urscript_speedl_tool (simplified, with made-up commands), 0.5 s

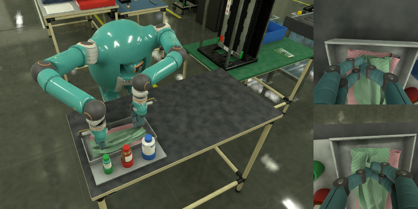R -223 752 605, -8 98 16, -43 -18 88, 0, tips 0 4 142, 12 17 144, -12 15 146. L -77 756 724, -8 100 -5, 44 -1 -90, 0, tips 0 -3 143, 12 -10 144, -12 -1 146. Base. Camera 798, 1 66 76, 100 -1 0

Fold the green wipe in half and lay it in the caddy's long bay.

right: speedl(in_tool([0.000, -0.002, -0.025, 0.16, 0.00, 0.00]), a=5)
right: rq_move(255)
right: set_thumb([0.000, 0.000, 0.000])
right: set_index([0.000, 0.000, 0.000])
right: set_middle([0.000, 0.000, 0.000])
left: speedl(in_tool([-0.004, 0.022, -0.045, -0.08, 0.05, 0.01]), a=5)
left: rq_move(254)
left: set_thumb([0.000, 0.000, 0.000])
left: set_index([0.000, 0.000, 0.000])
left: set_middle([0.000, 0.000, 0.000])
set_base([0.000, 0.000, 0.000])
